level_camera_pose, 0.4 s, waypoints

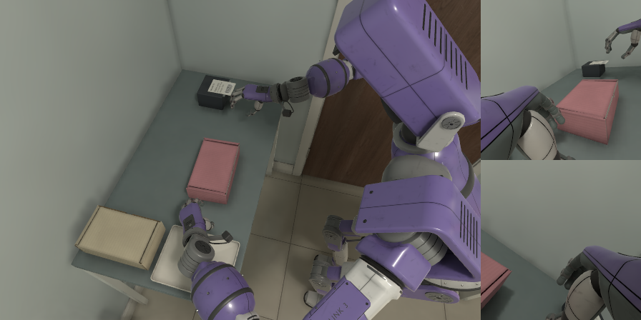R 0 791 758, -46 88 12, -85 -48 21, 46, tips 15 18 124, 21 78 125, 4 80 125, -12 79 121. L -111 844 373, 21 88 42, 55 25 -80, 52, tips 15 -13 125, 21 -80 126, 4 -80 126, -12 -80 121. Base. Camera 1670, 0 83 56, 100 1 0
R500698439454588512415452521046t500500500i500500500m500500500r500500500 L472711343521588542555525420052t500500500i500500500m500500500r500500500 B500500500

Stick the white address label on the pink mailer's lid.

R503699463431571517431429517041t500502500i500495500m500494500r500495500 L468709340505597525512524404051t500499500
